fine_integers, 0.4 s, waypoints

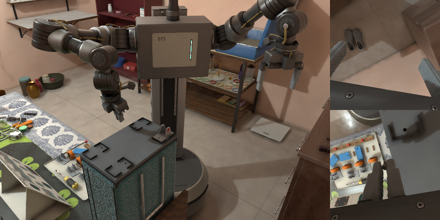R 412 -263 937, -29 13 -95, 75 64 -14, 8. L 563 289 1129, 0 0 -100, 0 100 0, 110. Base. Camera 1321 -181 1518, -85 10 -52, 11 99 1
41213,-26339,93732,-12103,-25476,65,794,56343,28889,112889,-2,-31411,-3,11000,0,0,0

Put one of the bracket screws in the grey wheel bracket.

48951,-14251,93939,-8353,-29954,26,0,56343,28923,112880,-6,-31412,9,11000,1,1,-1
